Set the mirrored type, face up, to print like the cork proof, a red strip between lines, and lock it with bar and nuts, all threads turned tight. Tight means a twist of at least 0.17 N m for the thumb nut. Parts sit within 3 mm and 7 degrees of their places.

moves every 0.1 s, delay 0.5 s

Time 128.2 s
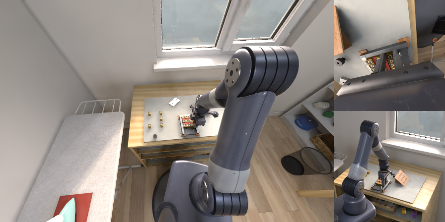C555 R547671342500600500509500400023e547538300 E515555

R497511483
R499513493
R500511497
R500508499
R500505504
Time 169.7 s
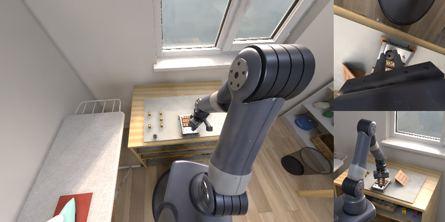C555 R545668335500600500414500449023e545535295 E515555

R500500500500500500510
R500500500500500500507
hold
hold
R501499499500496500500
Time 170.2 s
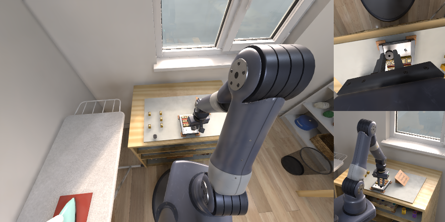C555 R545668335500600500403500477023e545535295 E515555

R501499499500481500500
R501499499501464500500
R500499499501452500500
R500499499500446500500
R500500500500444500500
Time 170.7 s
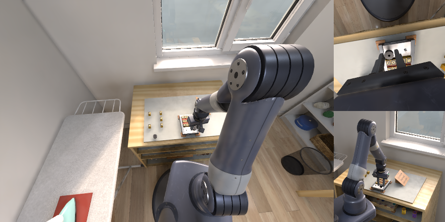C555 R545668335500600499403500475030e545535295 E515555

R501500500500444500500
R501500499500444500500
R501499499500443500500
R500499500500444500500
R500500500500444500500
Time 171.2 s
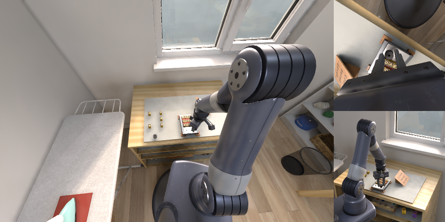C555 R545668335500600500456500410030e545534295 E515555

R500500499500443500500
R501500499500444500500
R501499499500444500500
R500500500499444500500
R500500500499444500500
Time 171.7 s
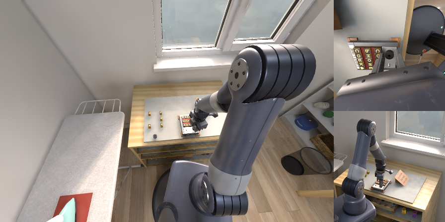C555 R545668335500600500557500418030e545534295 E515555

R501500499500444500500
R501499499500445501500
R500499499500446501500
R500500500500455500500
R501500499500468500483
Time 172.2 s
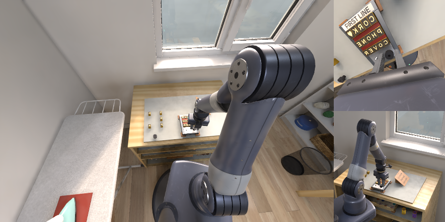C555 R545668335500600500600500510030e545535295 E515555

R501499499500483500500
hold
hold
R500499500501503500500
R500500500500517500500
